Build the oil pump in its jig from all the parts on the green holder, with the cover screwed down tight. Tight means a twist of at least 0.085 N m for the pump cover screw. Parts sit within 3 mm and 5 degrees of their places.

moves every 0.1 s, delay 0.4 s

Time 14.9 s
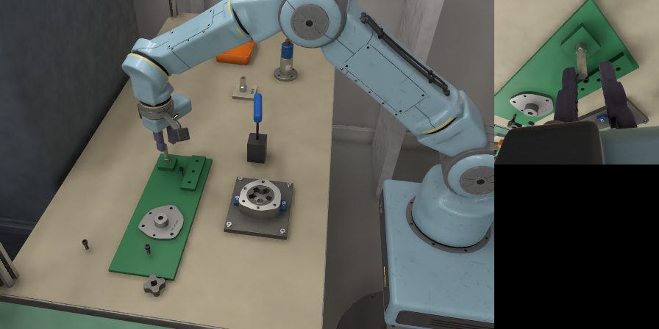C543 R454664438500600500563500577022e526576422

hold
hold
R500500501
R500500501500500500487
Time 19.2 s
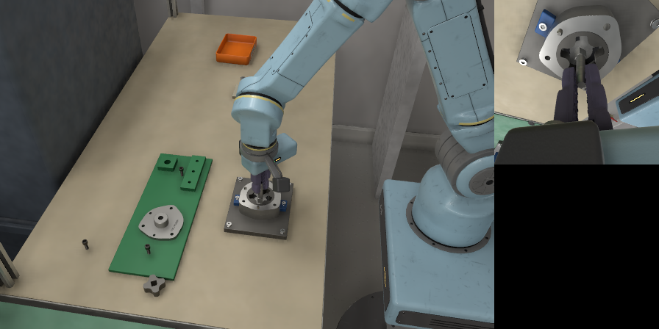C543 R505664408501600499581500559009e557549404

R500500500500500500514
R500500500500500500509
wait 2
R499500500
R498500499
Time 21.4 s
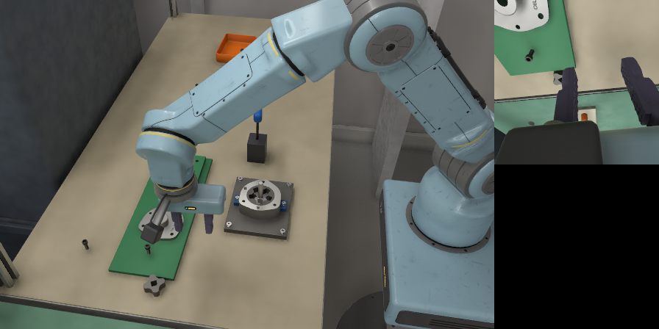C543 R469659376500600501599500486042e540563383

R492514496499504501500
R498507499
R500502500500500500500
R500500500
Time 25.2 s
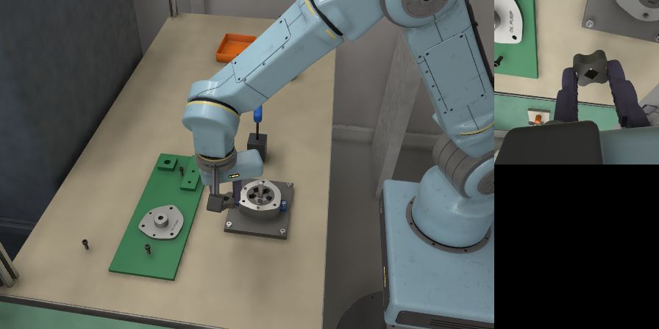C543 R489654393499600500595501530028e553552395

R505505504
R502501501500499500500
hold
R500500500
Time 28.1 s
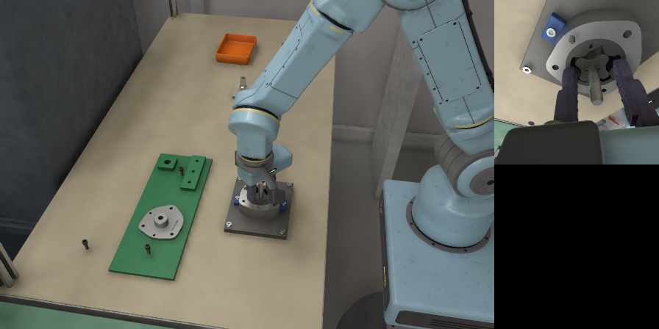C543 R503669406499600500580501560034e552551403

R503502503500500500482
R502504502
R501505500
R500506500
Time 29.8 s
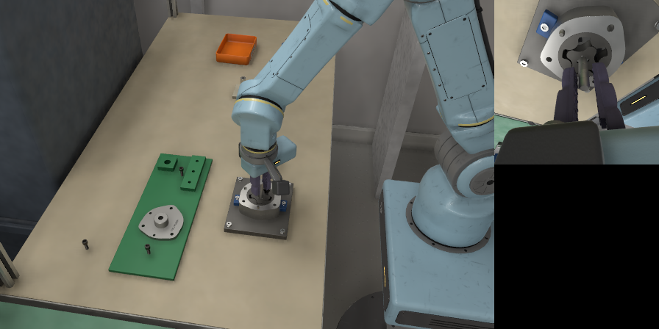C543 R505663407500600500580500560015e556549403

R450499488500499500507
R447504487500499500500
R448507487500499500507
R448510487
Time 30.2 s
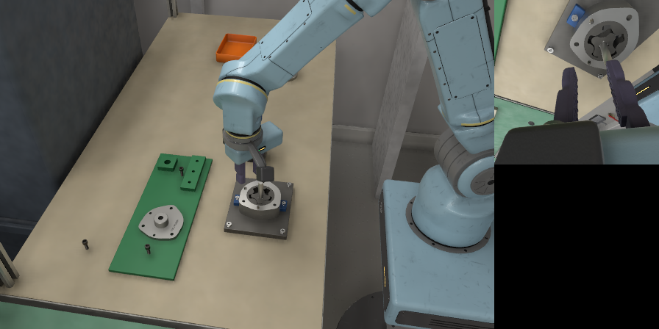C543 R495654405500600500580500560029e559548402

R450514487500499500500
R457518489
R465519492
R478517495
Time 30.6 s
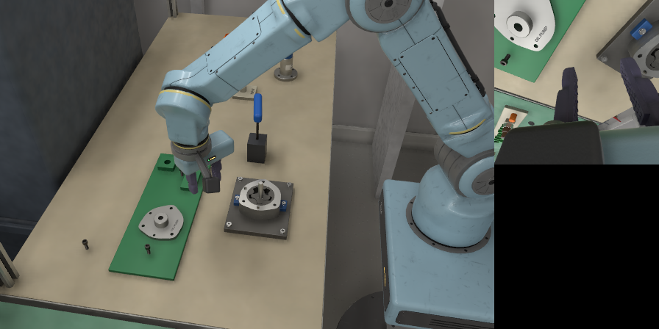C543 R473656399500600500579500561041e543558399

R489514498
R497508499
R500503500500500501500
hold
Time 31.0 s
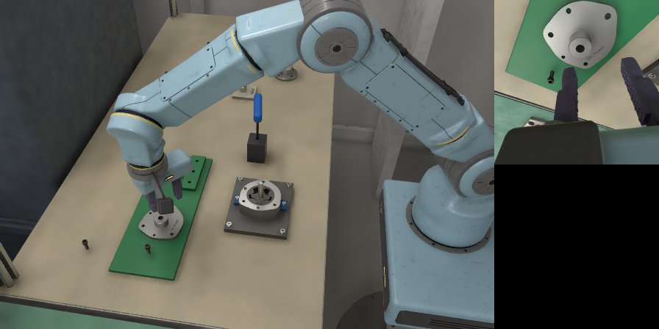C543 R456663394501600500579499562041e528571396

hold
R500506500
R501512500
R501514501
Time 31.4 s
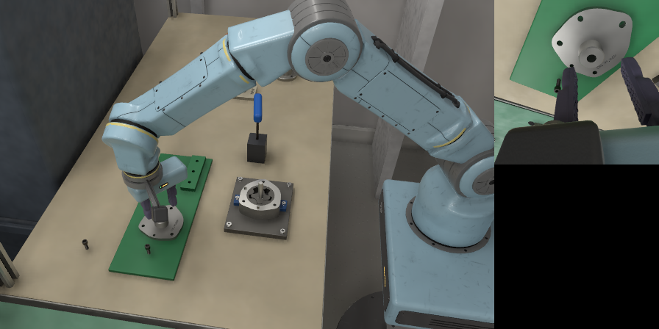C543 R454667393500600500579500562041e526575396

R501513501
R500512500
R500510500
hold
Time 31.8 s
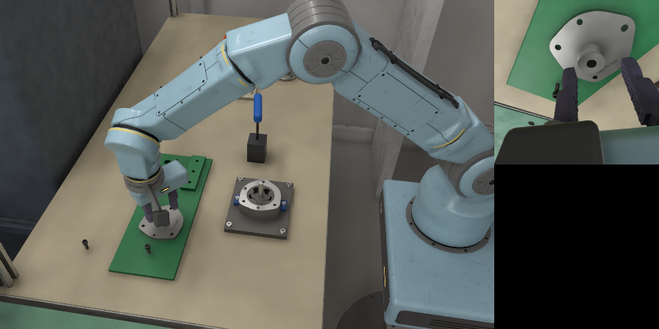C543 R455670393500600500579500562041e525575396

hold
R500500500
R500501500500499501490
hold
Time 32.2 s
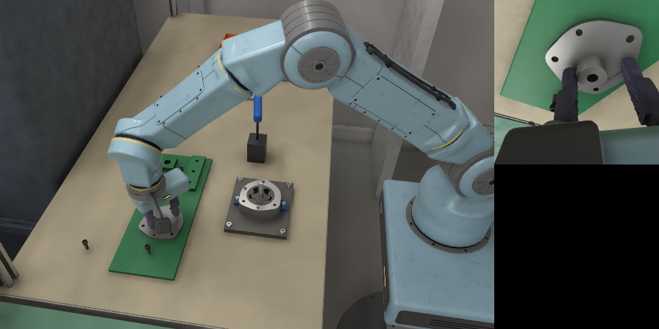C543 R455674394500600500579500562041e523578396

R501500500500500500500
hold
R500499500500500500469
hold
hold
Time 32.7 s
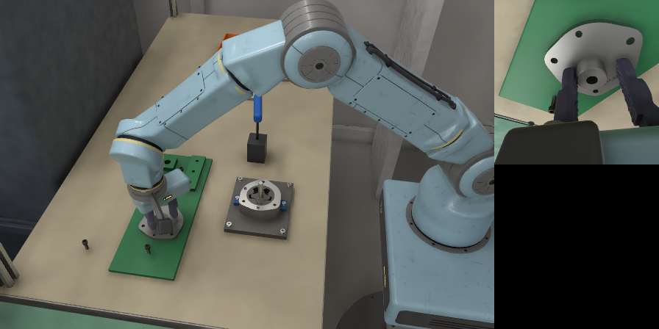C543 R455675394499600500578501562032e523577396

hold
hold
hold
R501492501
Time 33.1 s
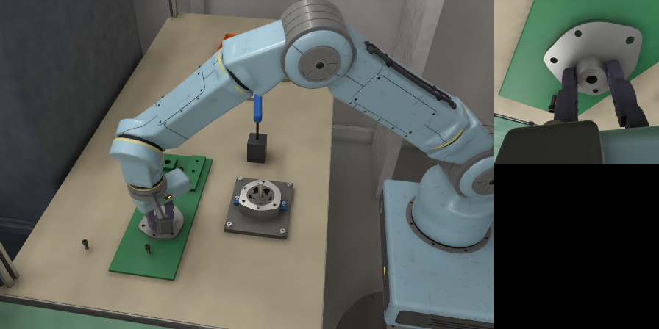C543 R455675394499600500578501562028e523577396

R504483501
R515474503500499500500
R525471505500497499500
R536471509500496499500e531467510
R543475510500495500500
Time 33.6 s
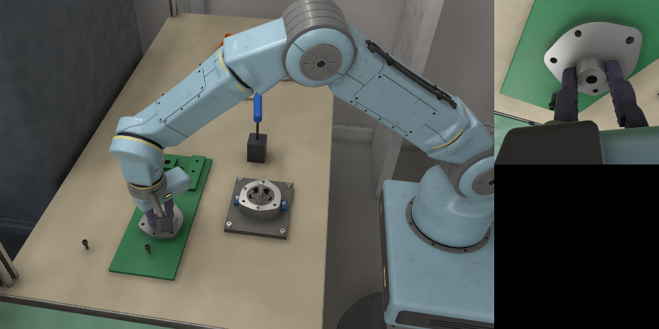C543 R455672394499600500578501562027e524577396

R548478511500495500500
R550482511500495499500
R550486511500495499500
R550490511500495499500
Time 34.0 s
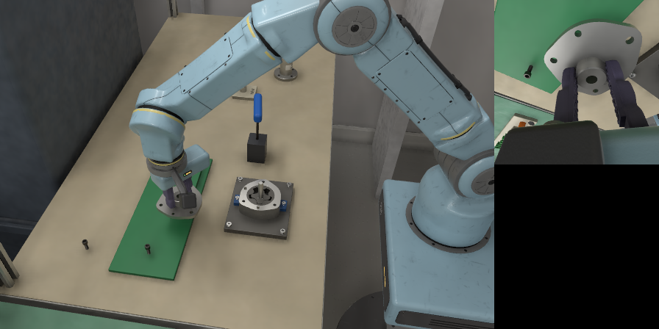C543 R467661397499600500575501566027e534565398

R546495510500495499500
R538500508500496499500
R526504506500497500500
R515506504
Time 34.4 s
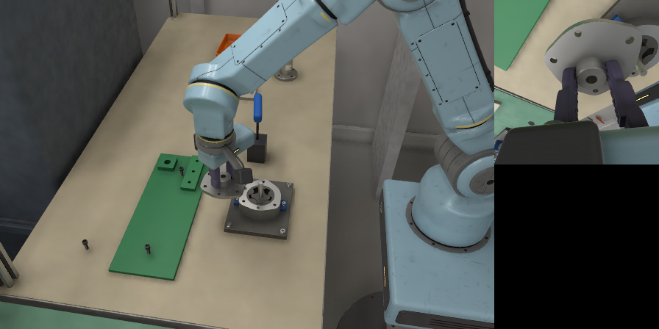C543 R489653402499600500570501571027e551552402

R506505501
R502502500500500499500
hold
hold
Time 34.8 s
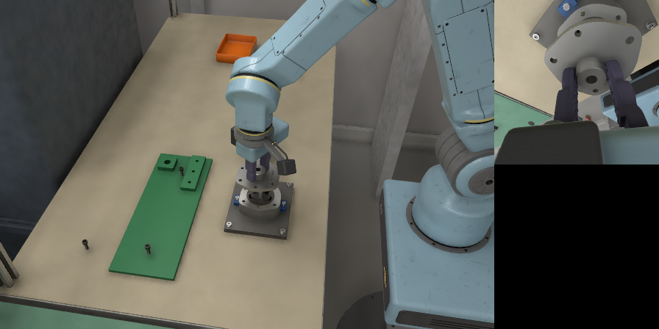C543 R503654406499600499566501575027e563546405

R499501500
R499504499501500501500
R499507499
R500509500
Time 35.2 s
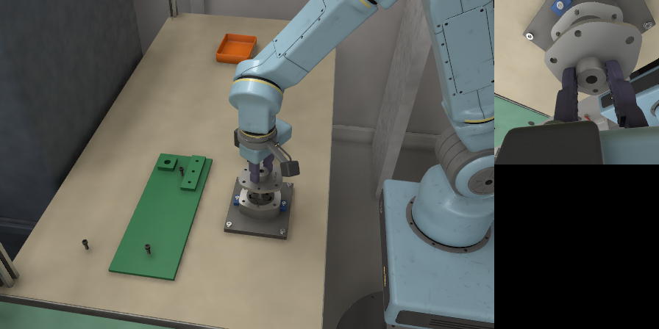C543 R504655406500600499566500575027e563546405

R500513501
R500516500
R500515500
R500513500
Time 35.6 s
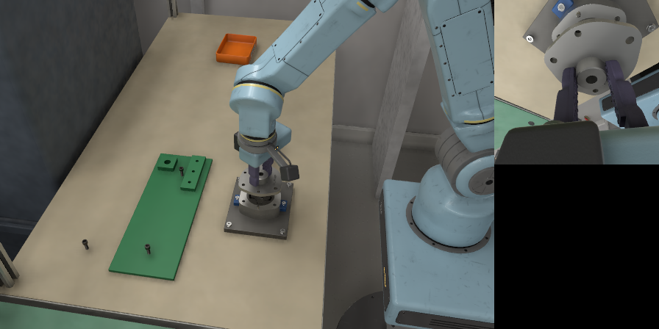C543 R504657405499600500566500575027e562546404

R500511500
R500509500
hold
R500501500
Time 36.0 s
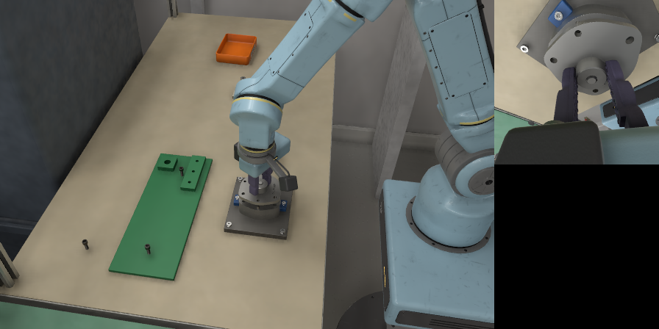C543 R504663406499600500566500575027e557549404

hold
hold
R500500500
hold
hold
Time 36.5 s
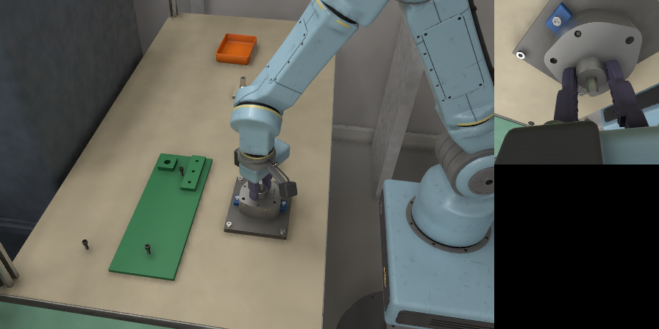C543 R504666406499600500566500575027e554550404

hold
R500500500500500500514
R500500500500500500509
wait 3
R499499499
R499494499
R499485499
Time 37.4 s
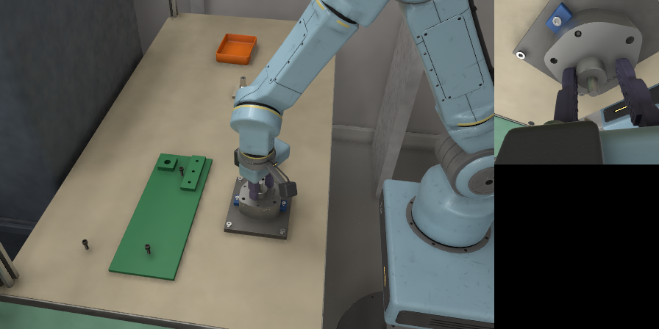C543 R504666406499600500566500575036e554550404

R493480504500500500496
R478481513
R463486523500499500492
R454493529
R451500531500499500495
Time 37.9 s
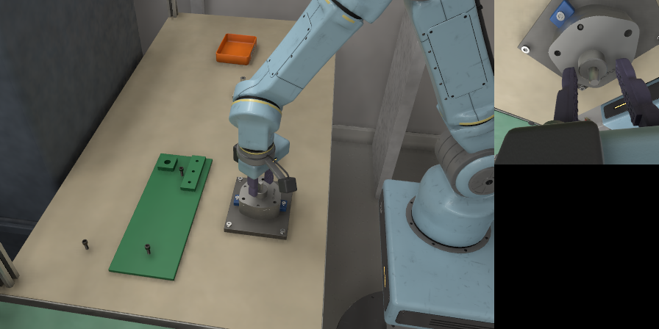C543 R503662405499600500566500575036e556549404

R450505531500499500500
R452509530500499500500
R457513527500499500500
R466516521500499500500
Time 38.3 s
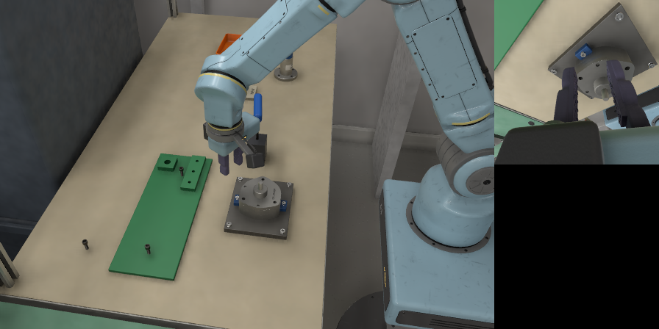C543 R487657415499600500565500576026e551552408

R479516513
R490513506500500501503
R496507502500500501503
R499502500500500500503
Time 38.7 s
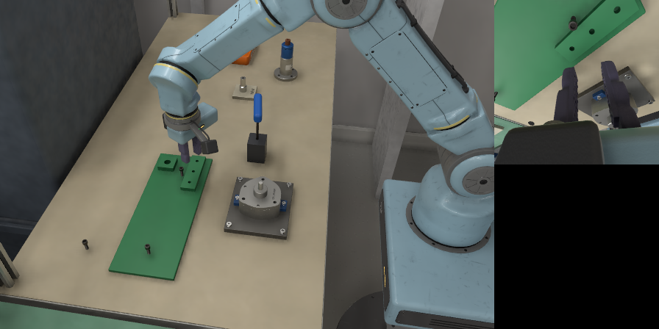C543 R467662427500600500564500577023e536564414

R500500500500500500496
hold
R501500500
hold
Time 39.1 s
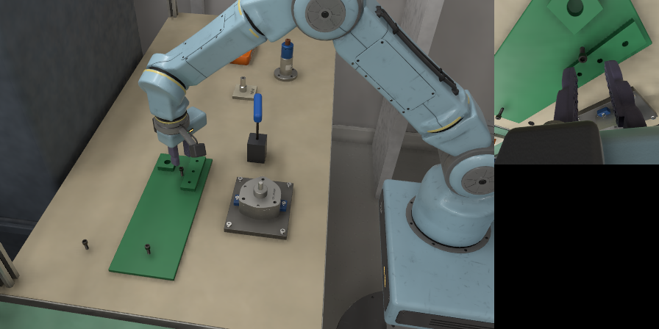C543 R462666430500600500564500577027e530570417

hold
hold
R500507500
R500514500501500500500
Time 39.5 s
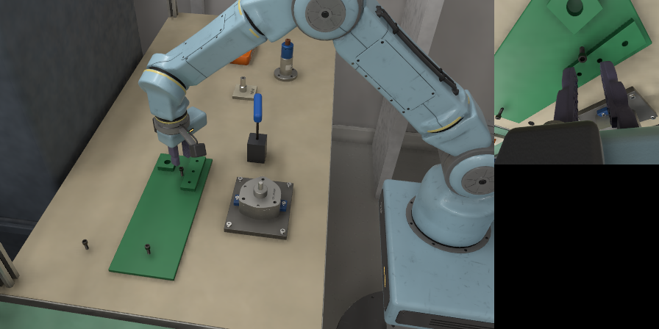C543 R463666430500600500564500577022e530570417

R500516500
R501512500
hold
R500502500
hold
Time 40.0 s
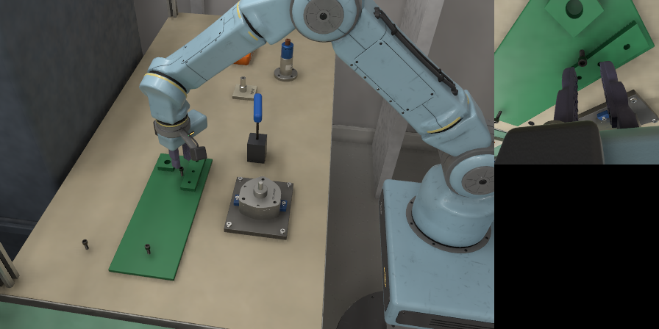C543 R463669430500600500564500577022e529571417

R500500500500500500490
hold
R500500501
R500500501
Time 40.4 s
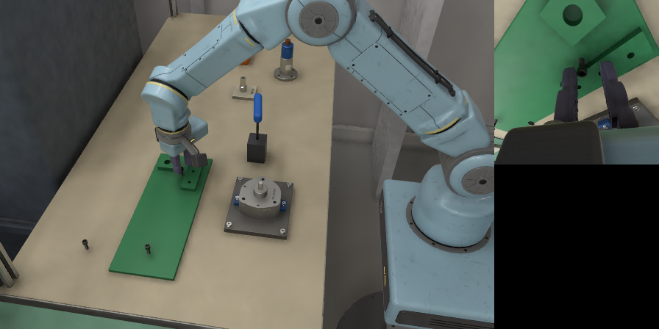C543 R463672430500600501564499577022e528572417

R500500500500500500487
hold
R500500500
hold
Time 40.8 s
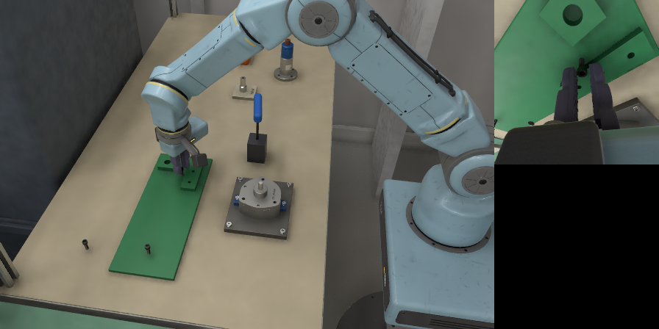C543 R463672430500600501564499577012e528572417

hold
hold
R501490498
R504480494
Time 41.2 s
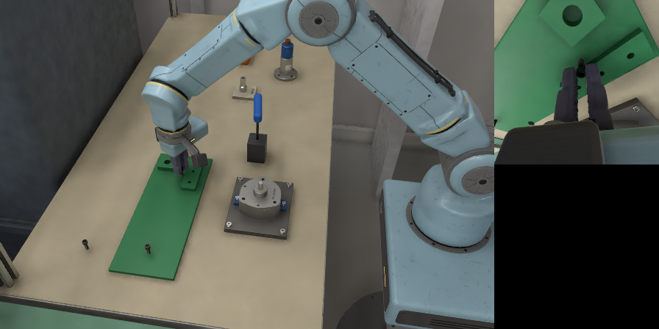C543 R463672430500600501564499577009e528572417

R512473482
R521472471
R530475465
R538479463
R544485464
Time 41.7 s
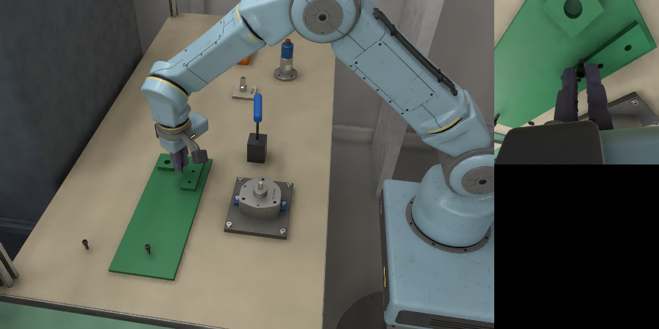C543 R464668429500600501564500577009e530570416

R548489469
R552495475
R554500479
R551506486
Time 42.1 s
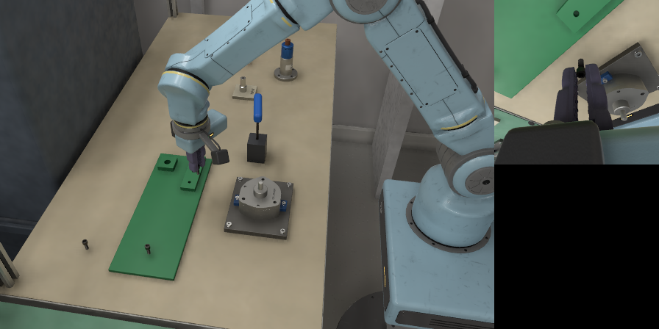C543 R476657415500600501564500577009e543558408

R544511492
R530514497
R515513498
R505509499
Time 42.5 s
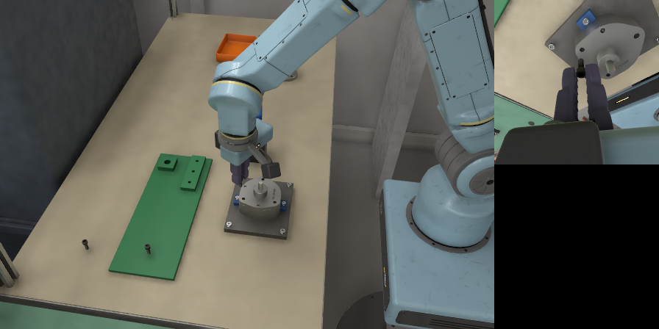C543 R498655404499600501564500577009e559548403

hold
hold
hold
hold
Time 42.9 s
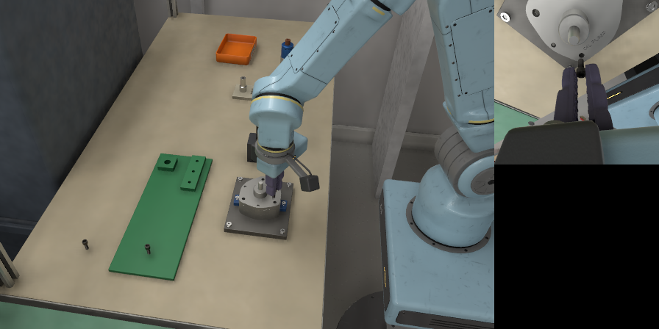C543 R512660402500600501564500577009e564545402

R500502501499500500500
R500505501499500501500
R500507500
R500508500
R499509500
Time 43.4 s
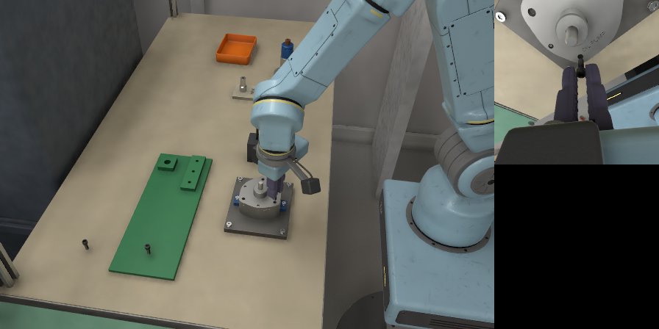C543 R512661402500600501564500577009e564545402

R500509500
hold
R500505500
hold
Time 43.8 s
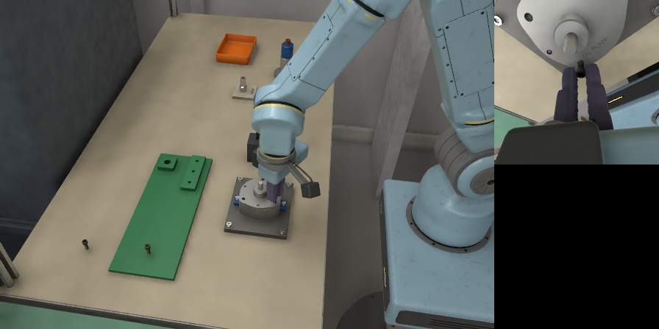C543 R512664402499600500564501577009e562546403

hold
R500498501
R500492501
R500488500
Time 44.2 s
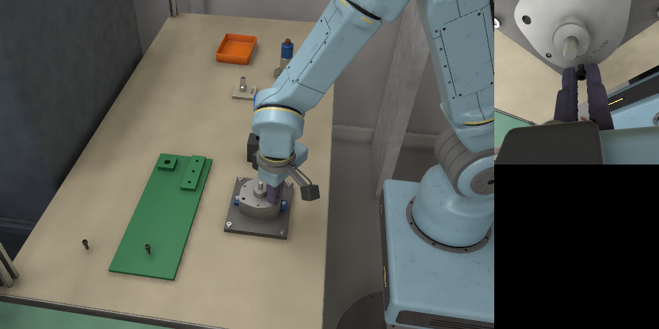C543 R512665402499600500564501577009e561547402

R500489500
R500494500
hold
hold
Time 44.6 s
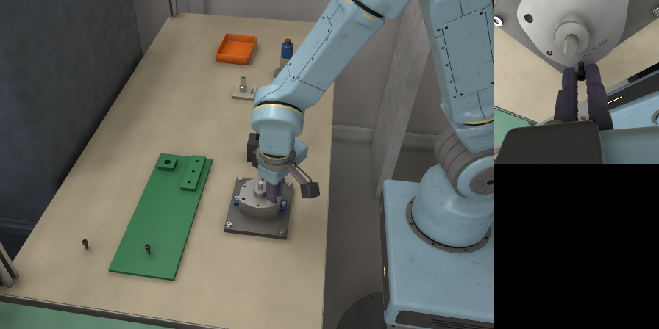C543 R512663402499600500564501577009e562546403

hold
R500502500499500500500
R500504499
R500505499499500500500
R500505500
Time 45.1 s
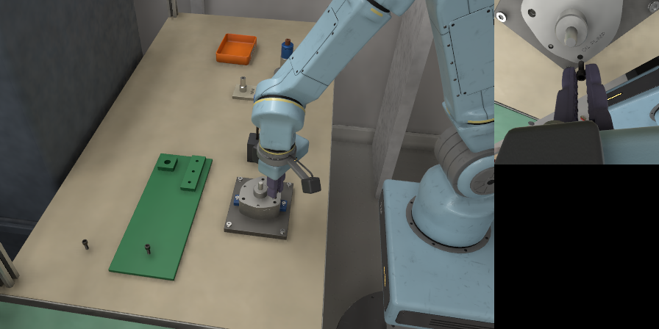C543 R512661402499600500564501577009e564545403

R500507500
R500508500
R500508500
R501507500
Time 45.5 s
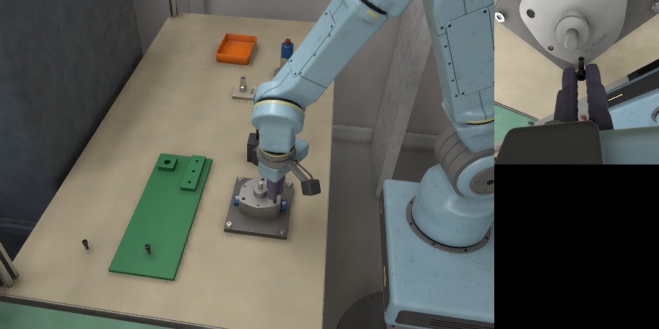C543 R512662402499600498564502577009e563546403

R500505500
R500502500
hold
hold
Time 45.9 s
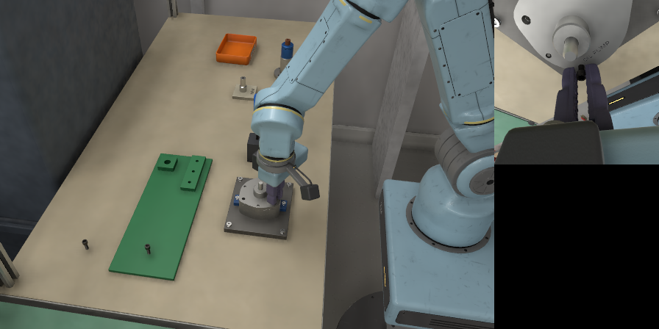C543 R512666402499600498564502577009e560547403

R500500501500500501514
hold
R501500500501500499500
R502501499502500498494
R505501498
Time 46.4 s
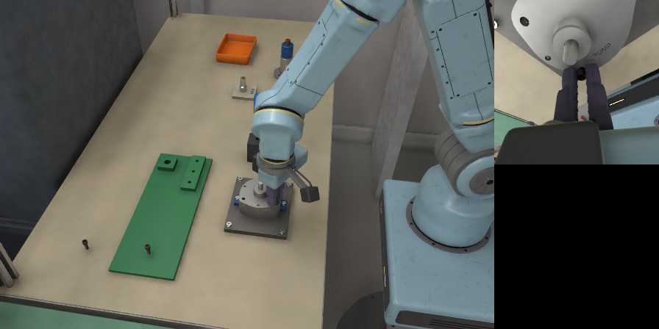C543 R512666401499600498564502577009e559548403

R509501498
R505500503
R495500511
R488500513
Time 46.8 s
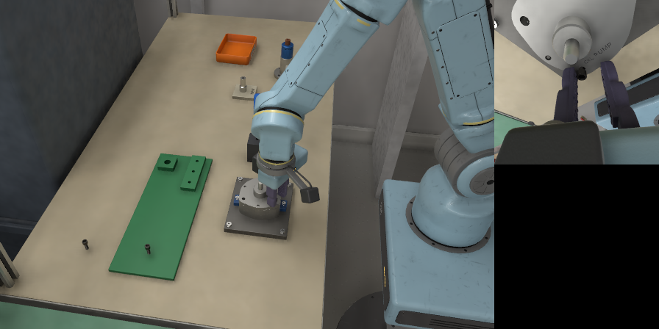C543 R512666401500600499564501577022e559548402

R487500506
R498500493
R510500484
R517500487
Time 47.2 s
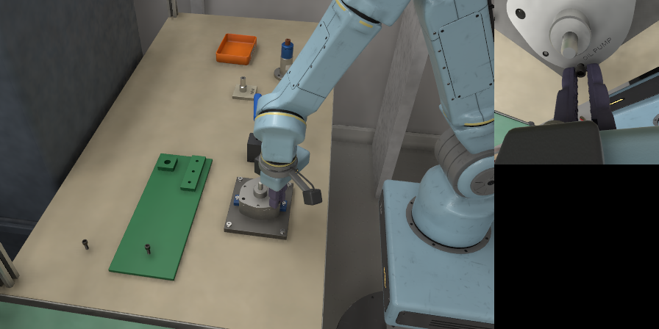C543 R512667401499600499563501578011e559548402

R514499497
R503500508
R490500516
R483500515
